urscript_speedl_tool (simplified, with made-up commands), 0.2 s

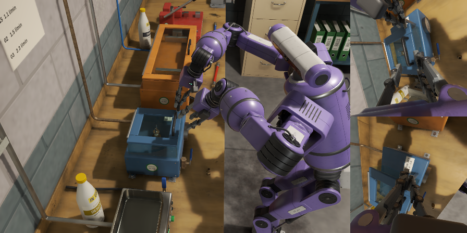R 10 953 1166, -37 93 3, 93 37 -7, 11. L 38 891 980, -54 79 30, 80 59 -9, 38. Camera 1193, -1 67 74, 100 1 0

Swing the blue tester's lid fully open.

right: speedl(in_tool([0.004, -0.006, 0.002, 0.04, -0.27, -0.67]), a=5)
right: rq_move(241)
left: speedl(in_tool([0.028, 0.041, 0.059, 0.04, -0.06, 0.00]), a=5)
left: rq_move(167)
